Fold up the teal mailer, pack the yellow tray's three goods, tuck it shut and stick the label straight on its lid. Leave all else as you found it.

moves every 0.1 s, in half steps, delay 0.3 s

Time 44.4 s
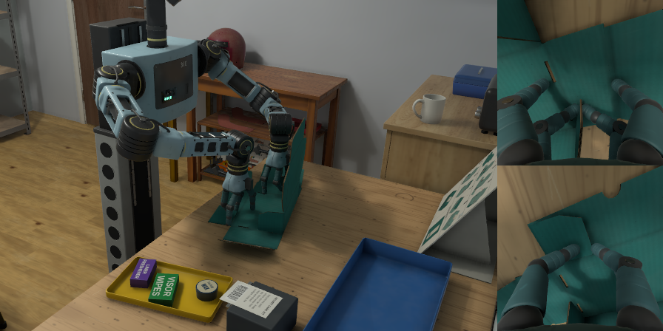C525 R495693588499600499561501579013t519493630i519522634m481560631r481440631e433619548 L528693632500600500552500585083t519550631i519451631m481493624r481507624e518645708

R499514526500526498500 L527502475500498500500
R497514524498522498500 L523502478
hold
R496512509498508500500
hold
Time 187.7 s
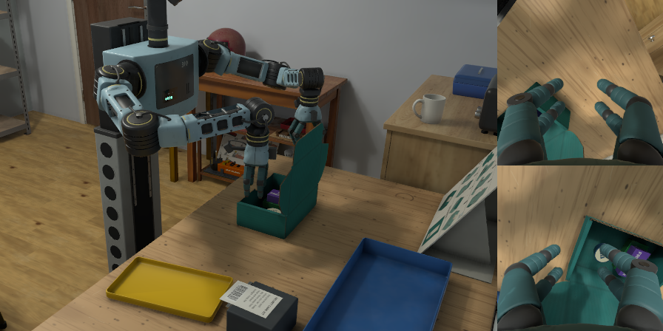C525 R508663571500600500516500599052t519466631i519534631m481534631r481466631e435616549 L551661652501600500593499536044t519530631i519470632m481470631r481530631e528623722

R498456502e502458500 L498456502e501458496
R498440502e504446501 L498440502e501446496
R498432502e504442501 L498432502e503440496
R498438502e504444501 L498438502e501444494
R498442500e504446503 L498442500e501446496
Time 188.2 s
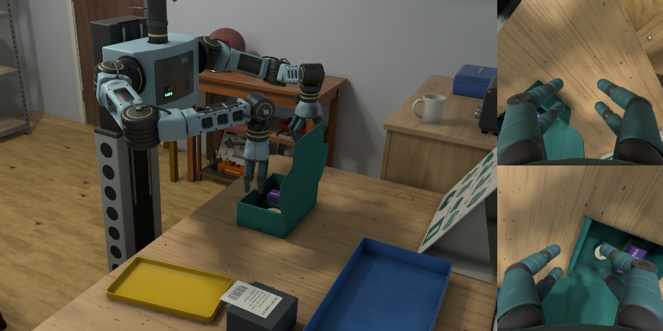C525 R508658571500600500516500599052t519466631i519534631m481534631r481466631e435611548 L551656651501600500593499536044t519530631i519470632m481470631r481530631e528620722

R498446500e502446502 L498444500e501446496
R498450500e502446502 L498448500e500446498
R498460502e502452502 L498458502e498452500
Le498472498
hold
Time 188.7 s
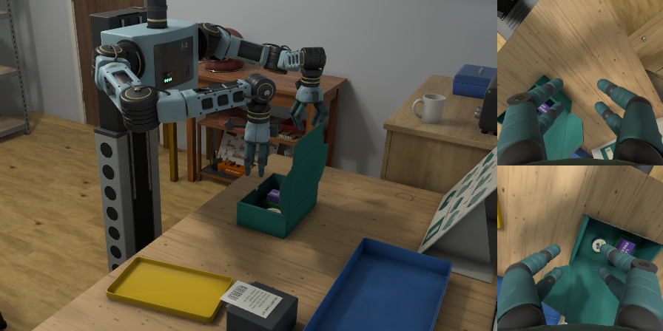C525 R508646571500600500516500599052t519466631i519534631m481534631r481466631e435600548 L551644651501600500593499536044t519530631i519470632m481470631r481530631e528608722

hold
hold
L498498500 B501500500
B509499502
B520497505
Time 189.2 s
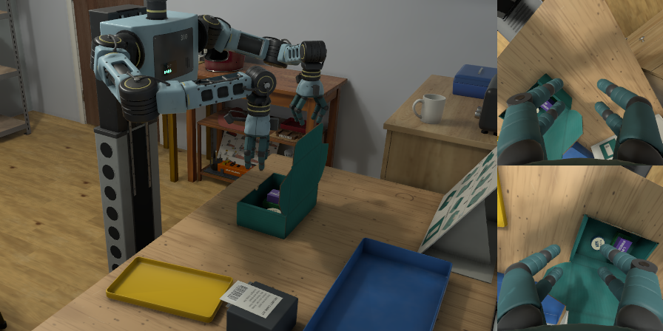C525 R508642571500600500516500599052t519466631i519534631m481534631r481466631e435594549 L551640652501600500593499536044t519530631i519470632m481470631r481530631e528603722

B527496508
B526496507
R500500498 B516497504
hold
hold
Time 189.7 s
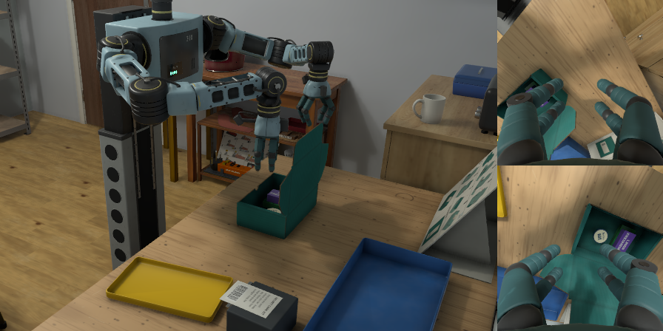C525 R517642567500600500514500599052t519466631i519534631m481534631r481466631e443594545 L559640648501600500593499537044t519530631i519470632m481470631r481530631e532603719

hold
hold
hold
hold
hold
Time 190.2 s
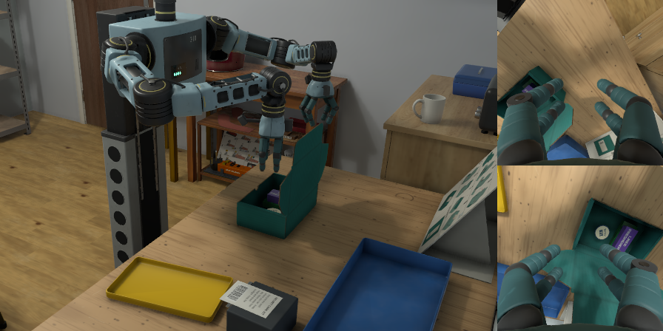C525 R518641567500600500514500599052t519466631i519534631m481534631r481466631e446594542 L559639648501600500593499538044t519530631i519470632m481470631r481530631e535603718

hold
hold
hold
hold
R495500495503488496500t500501500i500499500m500499500r500501500 L502500490494512501500
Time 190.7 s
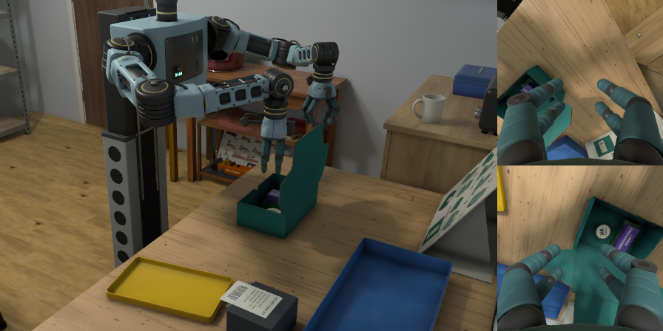C525 R519642566500600500514500599052t519466631i519534631m481534631r481466631e446594542 L560640647501600500593499538044t519530631i519470632m481470631r481530631e535603717

R488500490506472491500t500506500i500490499m500490499r500510499 L504502480487524502500
R479502480509450483500t500504500i500496500m500496500r500504500 L507502465477544502500
R475504471512434478500t500508499i500488498m500488498r500512498 L512504449471560503500
R474504466515424474500t500500501i500501500m500501500r500499500 L516506440465572501500
R472504464515420472500t500499500 L518508436463576501500
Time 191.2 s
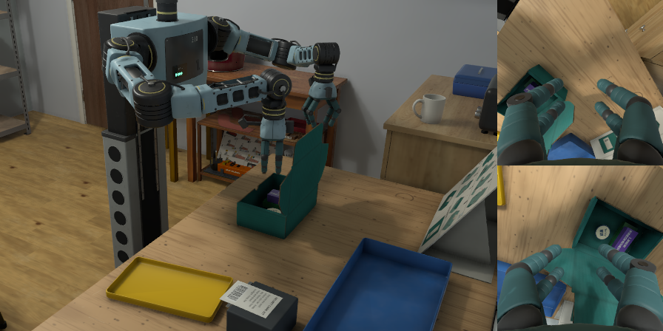C525 R518642565503600502505498600045t519469631i519530631m481530631r481470631e445594541 L561640645500600496595502530044t519530631i519470632m481470631r481530631e535603717

R473504462515418472500i500505501m500505501r500495501 L520508437461576503500
R472504464516418470500 L518510436461574503500
R474504465516418470500 L507522432467564502500
R479504463513420472500 L493536429473550501500
R504500458513432476500 L482552433484530499500
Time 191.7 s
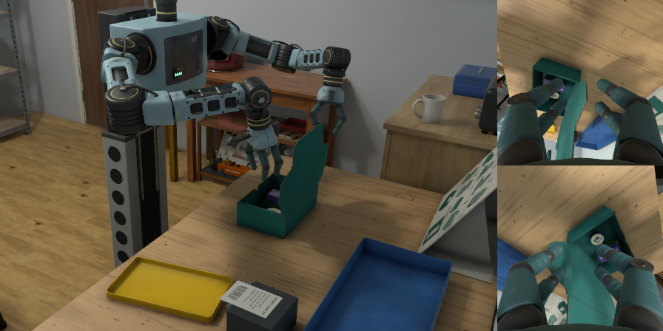C525 R513643559515597518451492587042t519471631i519529631m481529631r481471631e430596536 L564642632488596475597506478044t519530631i519470632m481470631r481530631e535605713

R535498456510448481500e539504509 L478564445
R565506468506468489500e574500518 L481560462496504499500
R582518487e588508529 L486546477
R572540516498494498500e578516531 L492528490
R552556534e556526529
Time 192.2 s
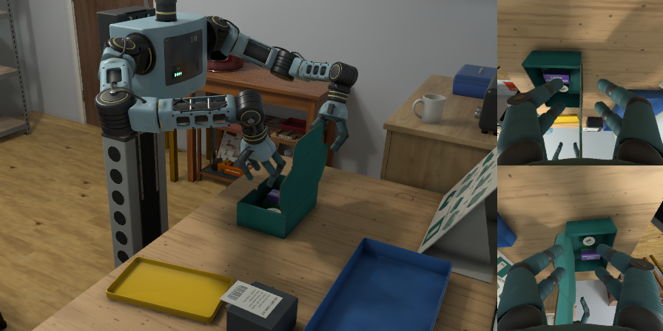C525 R514644550519592536415497552043t519470631i519530631m481530631r481470631e425597535 L562651618479592466587502451044t519530631i519470632m481470631r481530631e534609703

R530558536e533522521
R515548527
R505530517
hold
hold
